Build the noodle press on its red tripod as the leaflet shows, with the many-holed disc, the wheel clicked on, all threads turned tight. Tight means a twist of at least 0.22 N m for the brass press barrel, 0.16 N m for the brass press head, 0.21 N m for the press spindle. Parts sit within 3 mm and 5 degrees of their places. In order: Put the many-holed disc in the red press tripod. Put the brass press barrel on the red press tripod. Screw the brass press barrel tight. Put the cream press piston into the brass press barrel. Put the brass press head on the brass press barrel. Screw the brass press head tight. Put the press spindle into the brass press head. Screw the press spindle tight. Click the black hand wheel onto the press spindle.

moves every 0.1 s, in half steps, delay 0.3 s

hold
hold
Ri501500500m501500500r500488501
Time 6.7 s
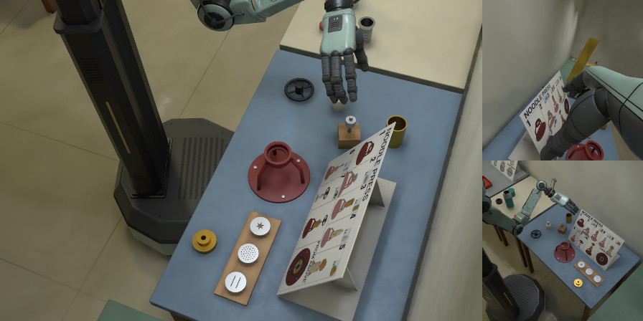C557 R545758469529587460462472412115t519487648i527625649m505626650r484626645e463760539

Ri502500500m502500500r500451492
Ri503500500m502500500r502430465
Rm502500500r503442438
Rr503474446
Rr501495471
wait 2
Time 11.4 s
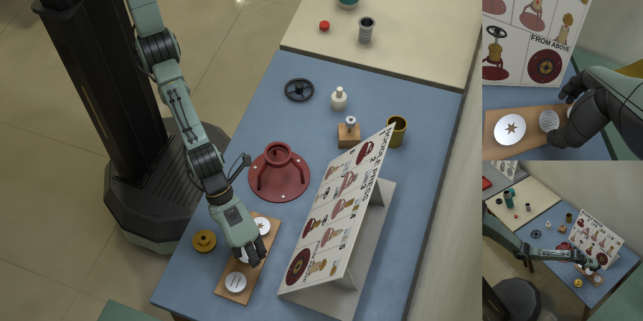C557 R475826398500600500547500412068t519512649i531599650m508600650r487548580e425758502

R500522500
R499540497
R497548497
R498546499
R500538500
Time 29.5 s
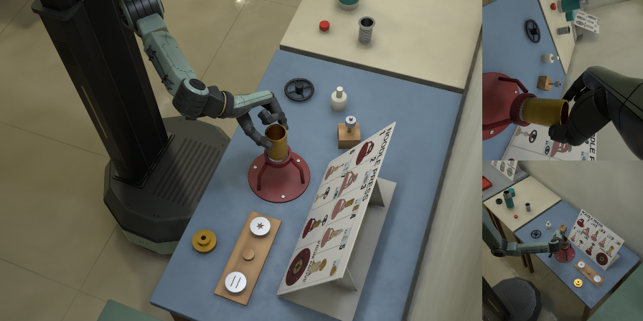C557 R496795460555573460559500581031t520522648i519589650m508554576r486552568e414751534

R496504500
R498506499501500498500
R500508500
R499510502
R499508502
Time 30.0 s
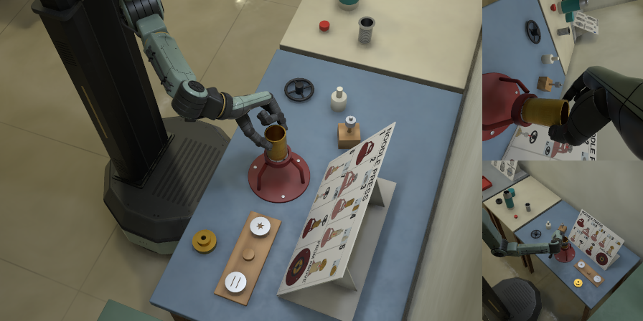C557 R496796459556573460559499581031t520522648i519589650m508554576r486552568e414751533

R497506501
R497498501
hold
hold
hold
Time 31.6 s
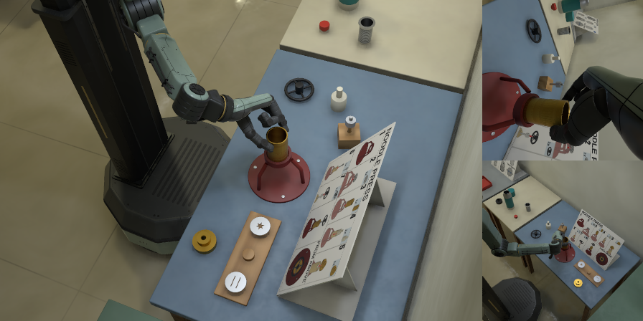C557 R497798459556572460560498580031t518522648i519590650m508554576r486552568e413752534

R502500501507524505500t500499500i500499500
R502504496518506514500t500498500i500501500
R502504495524496519500t500494500i500505500m500499502r500499502
R502500496526492520500t501493500i501508500m500499507r500498506
R503494499525492522500t501495500i501506500m500498509r501499506
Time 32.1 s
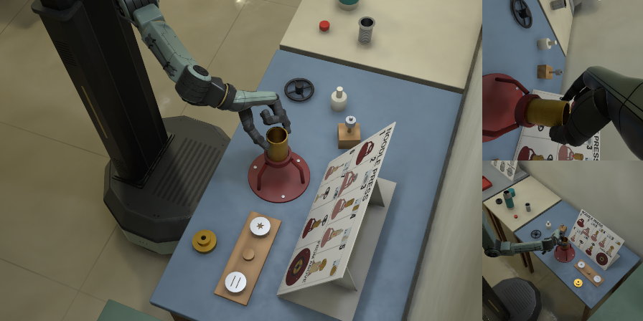C557 R496798460540576449579500562034t518520648i519592650m508554576r486552568e411752540

R502492501525492522500t501498500i500502500m500499509r501499507
R501492503525492522500i500499500m500500507r500499506
R501494503525492522500r500499505
R502494501524492524500
R501492503524494524500m500500501
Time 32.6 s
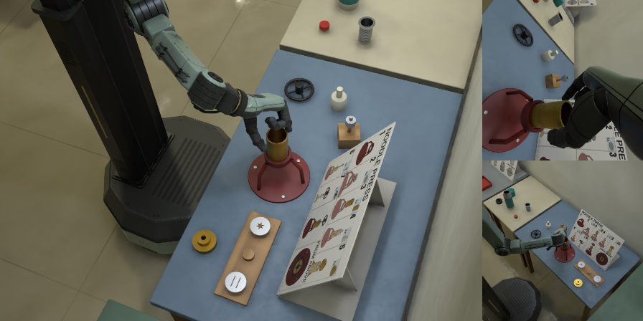C557 R496798460526592472574500567043t519514648i519599650m508552586r487549576e420750525

R502492505523494523500
R501494507523492523500
R507494525517494516500
R515498550
R526500555
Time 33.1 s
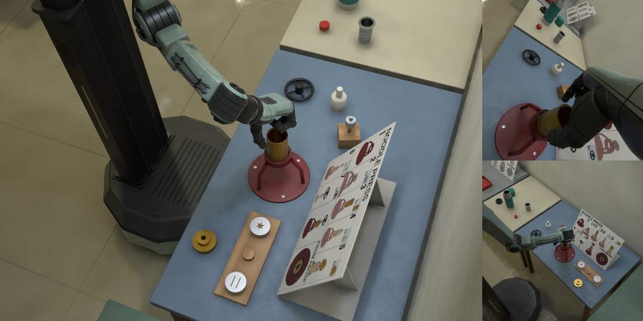C557 R495797462505600495569500572043t519514648i520599650m508552589r487549579e430744511

R542500549t499504500
R555500524t498506500
R563500495t496506500
R556502466t494503500
R539502445t492498500
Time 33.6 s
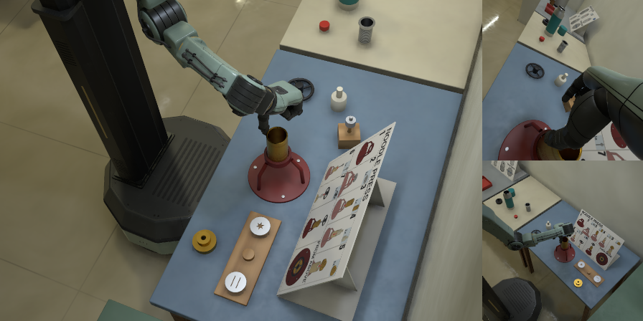C557 R502796475500600500568500573045t524512649i520599650m508552589r487549579e433745515

R510502437t492493500
R482502437t495490500
R459502454t499488501
R445502476t502490501
R443502501t504493500
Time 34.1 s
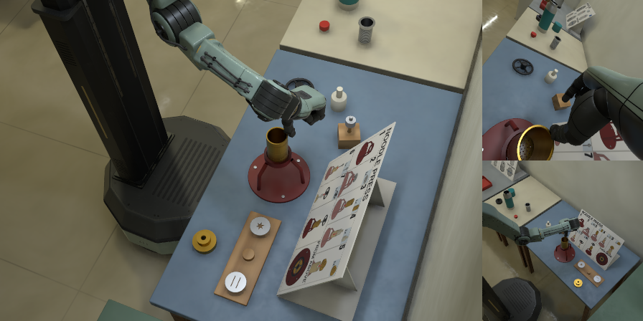C557 R512796464500600500568500573034t515522648i520599650m508552589r487549579e441738504

R448502523t505497500
R464500541t505500500
R484500552t504503500
R507502553t503504500
R531502549t502506500
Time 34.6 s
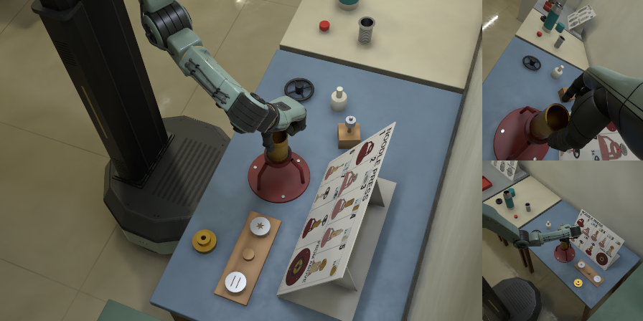C557 R498797463501600500568499573048t517508649i520599650m508552589r487549579e432743509

R551502529t500506500
R560502507t497507500
R557500479t494505500
R547502453t492501500
R523502438t491496500
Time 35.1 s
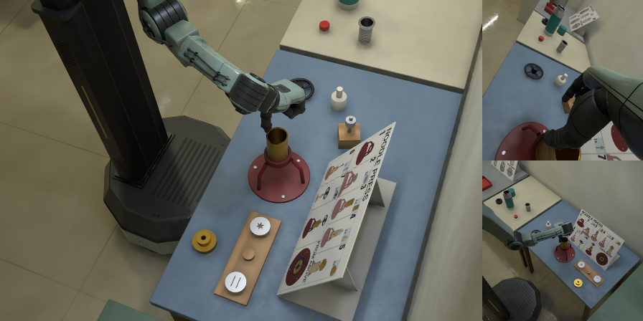C557 R504797475500600500568500573043t527513649i520599650m508552589r487549579e434744514

R494502434t493492500
R468502444t497489500
R448500464t500489500
R447500486t503492500
R460502502t505495500
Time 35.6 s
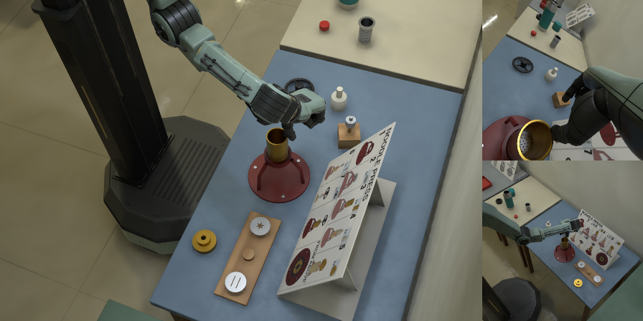C557 R511797462500600500568500573037t515520648i520599650m508552589r487549579e440738503

R470502504
R471502501t504501501
R478506495t502503501
R488512493t501504501
R495512496t500503500
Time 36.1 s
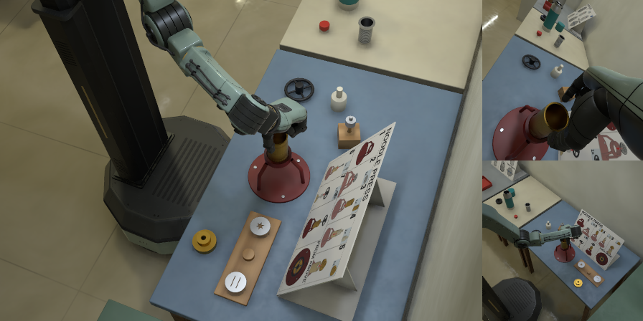C557 R499798460501600500568500573047t518509648i520599650m508552589r487549579e434741505

Rt500502500
R500500500
hold
hold
R494496513
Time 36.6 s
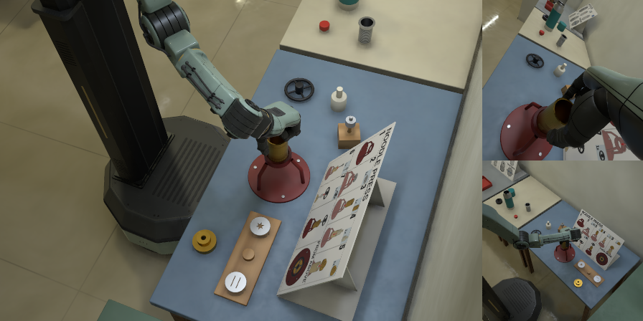C557 R497800459500600500568500573043t520514649i520599650m508552589r487549579e434741505

R486490531
R486488542
R496488544
R516494544
R536500547
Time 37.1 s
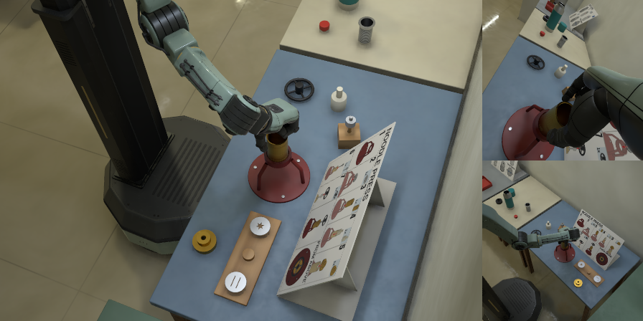C557 R495798463500600500568500573043t520514649i520599650m508552589r487549579e431744510

R553502534
R561500516
R559500489
R554500461t493500500
R530502441t491496499
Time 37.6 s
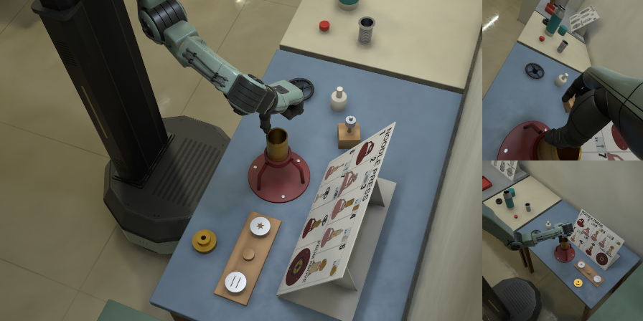C557 R503797474500600500568500573043t526513649i520599650m508552589r487549579e433744515

R502502431t491493499
R474502440t495490500
R451500457t499489500
R450500480t502492500
R460500498t504495500
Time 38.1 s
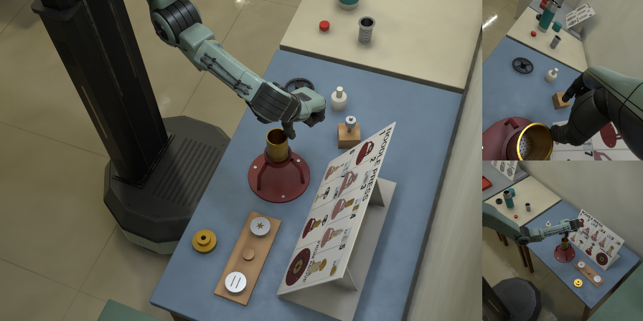C557 R512797463500600500568500573037t515519648i520599650m508552589r487549579e440738504

R470500500t504500501
R473502497t504503501
R477508497t502504501
R481512498t501503500
R489510500t500502500
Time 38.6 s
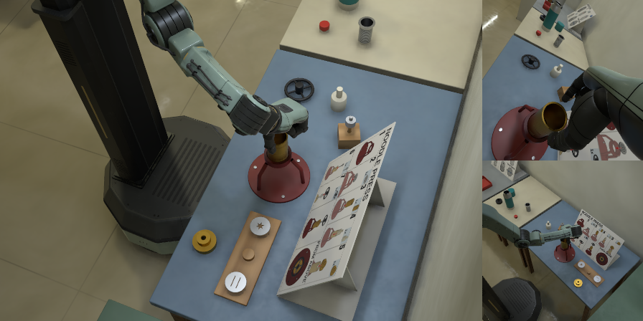C557 R500797459501600500568500573047t518510649i520599650m508552589r487549579e435740505

hold
hold
hold
hold
Rt500504500i500496500
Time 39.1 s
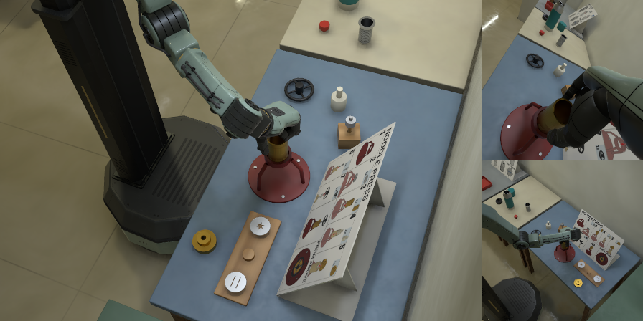C557 R497800459500600500568500573043t519514649i520599650m508552589r487549579e434741505

Rt500507500i500493500
Rt500510500i500490500
Rt500511500i500489500
Rt500506500i500499500
Rt501504499i501493499m500500499r500500499
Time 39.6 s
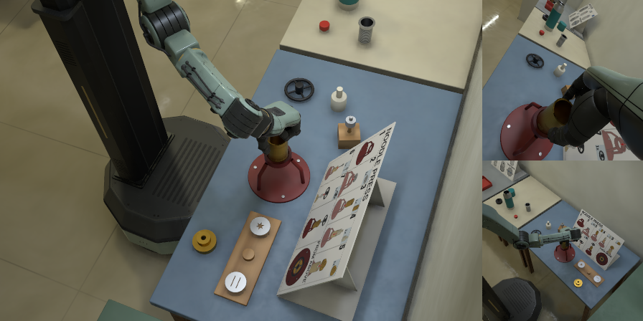C557 R497799459500600500568500573033t519520649i520593650m508552589r487549579e434741505

Rt501511497i502486497m500500496r500500496
Rt502517496i503479496
Ri502480496m500500496r500500496
R498498499500502500500t501519497i502479496m500500496r500500497
R498498499500524500500m500500496r500500497
R498500499500552500500m500500496r500501497
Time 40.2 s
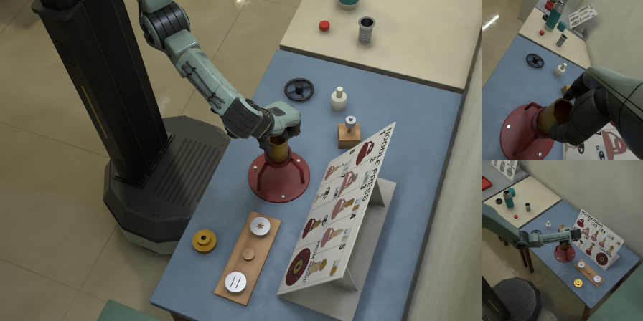C557 R497800459500600500568500573030t519523648i520590650m508552586r487549576e434741505

R498500499500570500500t502518497m500500496r500501497
R499498497500574500500
R500500496498576499500t508519497m500500497r500501497
R501500494498576499500
R499500497500574500500t510518497m500501498r500501498
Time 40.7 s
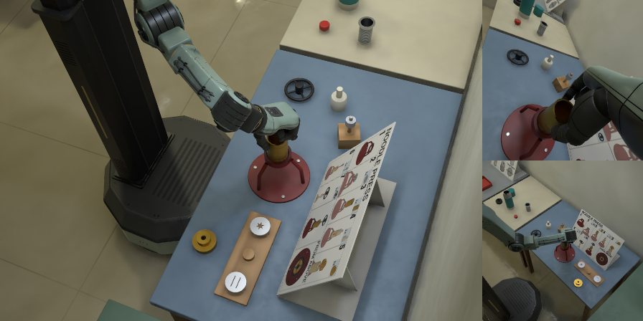C557 R497800460500600501591500541029t515523648i521590650m508552579r487550571e426747516

R498500499498572499500
R498500505498568499500t513518497m500501499r500501499
R498500510500564500500t515518497i501481496
R499500513500558500500
R500500511497536501500t516518497
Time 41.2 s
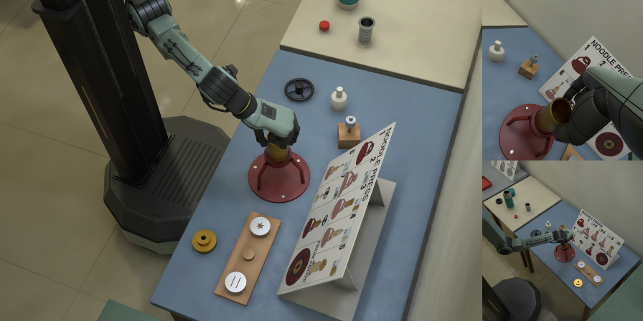C557 R497800457500600500597500474027t511525648i520588650m508553576r487551568e417751532

R502500510
Rt518517497i502482496
hold
R503500512502506501500
R503500512503526499500
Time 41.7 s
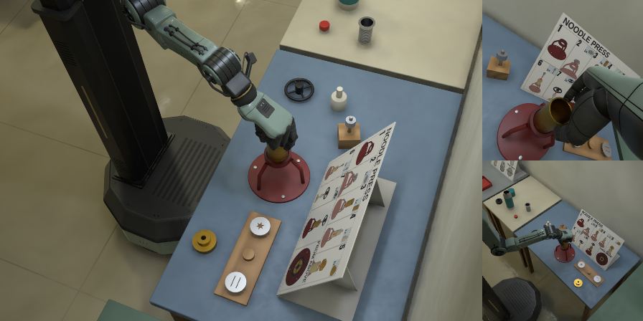C557 R496799457500600499583500445027t512525648i519588650m508554576r487552567e415752537

R504500511503546499500
R503500512500544500500t508516498i503482497
R507500514500526500500
hold
hold
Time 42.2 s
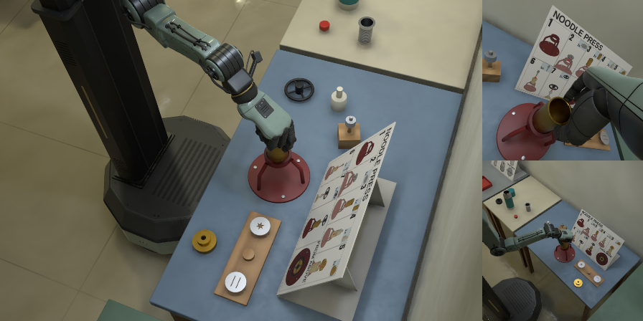C557 R496799457500600500570500428026t512525648i519587649m508554576r487552567e414752539

hold
R501500503500500500500
hold
hold
hold
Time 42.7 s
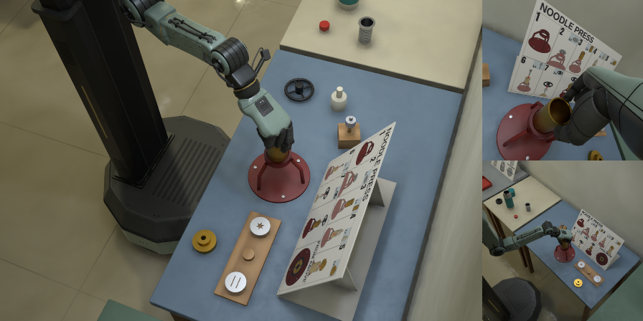C557 R496799457500600499565499424026t510525648i520588650m508554576r487552567e414752539

R500500500500500500500
hold
R503500503
hold
R500500500
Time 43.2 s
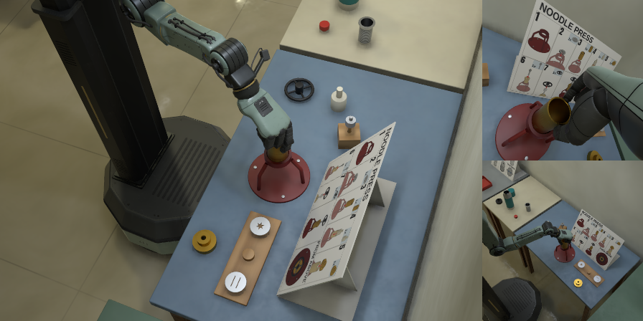C557 R495799457500600499565499424026t514525648i520586650m508554576r487552567e414752539

hold
Rt506517497
hold
R503500503t504515497i501487497
R507500510500496500500t502506499i501495499
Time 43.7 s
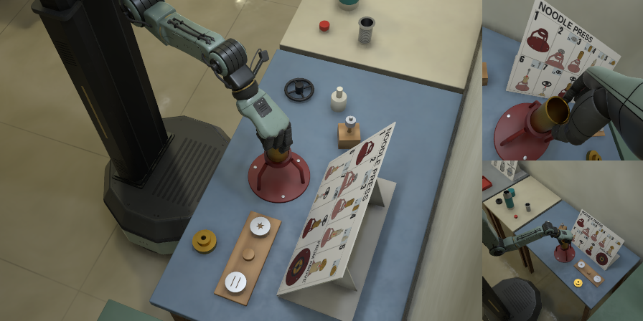C557 R495799456500600499565499424026t515525648i520585650m508554576r487552567e414752539

R511502516502492501500t500499500i501500500
R511502514504490500500i501500500
R509502510503490499500t502499500
R504502506500490500500t502500500i501498500
R502498505500490500500t502499500i500499500
R500478504502492501500t503495500i500503499m500499503r500499502
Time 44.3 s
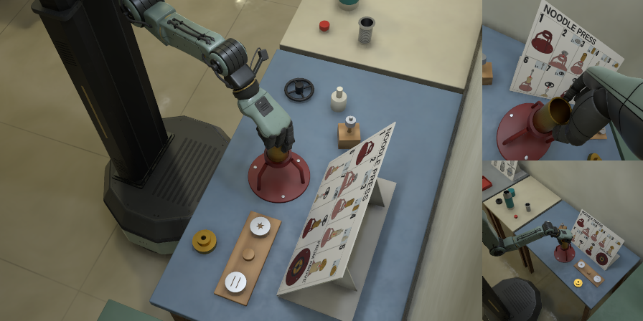C557 R496799458500600500569500427030t513522648i520590650m508554576r487552567e414752539

R499454502t505491500i500507499m500499507r500498506
R500444500t504490500i500511499m500498509r500499506
R500450500t503492500i500511500m500500507r500499507
R500468500i499506500m500500506r500499506
Ri500501501m500501504r500498505
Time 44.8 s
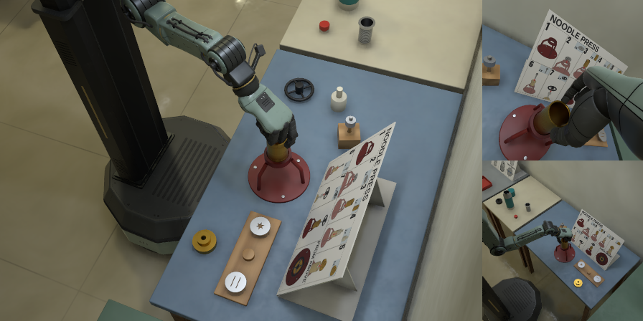C557 R497793459500600500573500432040t517515648i520596649m508552581r487550571e415752538

Rr500499503
R500500500
R502498501498500499500t500503501m500500501
R515494511488492497500t500507501i500496500
R531488524476482496500t500510500i500493499
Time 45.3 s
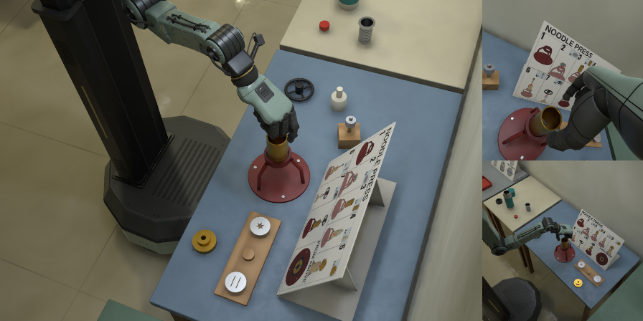C557 R497787459500600500573500432050t519509648i520603650m508553589r487548579e416752537

R544486535465474495500t500511500i500490500
R551486542459468493500t500510500i500490500
R553490549459466493500t500510500i500489500
R551496553459464493500t500508500i500489500
R550506559462460497500t500501499i500496499
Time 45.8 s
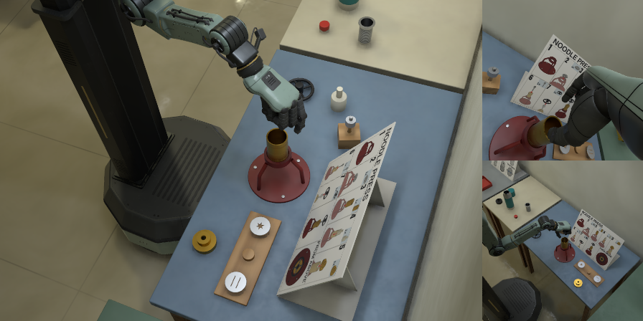C557 R505784463504598480583485446034t519521649i520595650m508553590r487548580e410752543

R548514565465458500500t500498500i499500500
R545524572469454502500t500501500i500498500
R542530578472452503500i500497500
R538538582478454506500t501511498i501489498m500500497r500500497
R535544585481454509500t500501500i500499500m499500500r500500501
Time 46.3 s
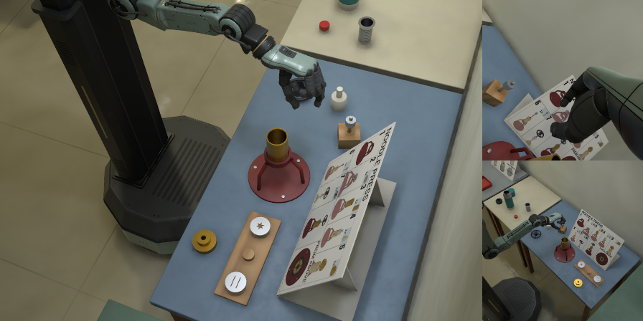C557 R519785479520584450595470489023t519527649i520585650m508553590r487548580e402752548

R531548584483454510500t500503500i500498500r500500501
R529550583486456511500t500497501i500504501m500500502
R528550585485456513500
R528548585485456513500
R527550577487460514500t500499500i499500500
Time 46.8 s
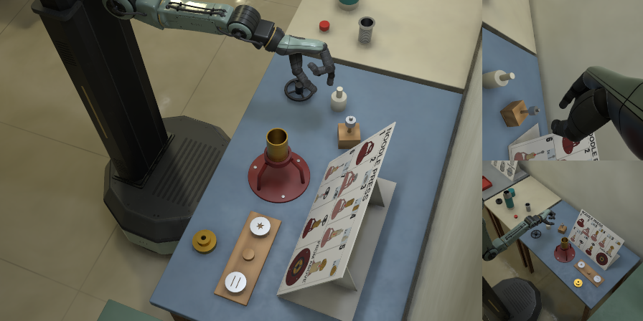C557 R530796501537575445591481536015t520532648i520580650m507552589r487548580e401752547

R528550567490464513500
R524550541494472508500
R520550513498484505500
R513534499
R505512498
